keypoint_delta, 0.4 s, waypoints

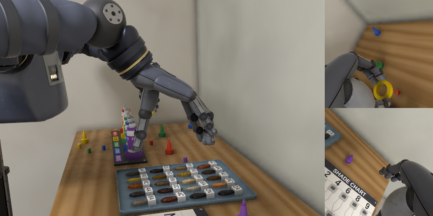R 8 158 556, 0 100 0, 95 0 30, 96, tips 15 -12 123, 21 106 124, 4 106 125, -13 107 122, -28 104 102. L -58 241 1303, 0 100 -1, -49 -1 -87, 29, tips 15 -22 124, 25 -65 126, 6 -67 125, -10 -42 56, -22 -42 51. Base. Camera 395, -1 18 98, 100 5 0

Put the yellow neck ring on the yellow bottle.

R500500500 L438493582513500511486499491t502484497i498508498m500506498r500500500l501500501 B500500500
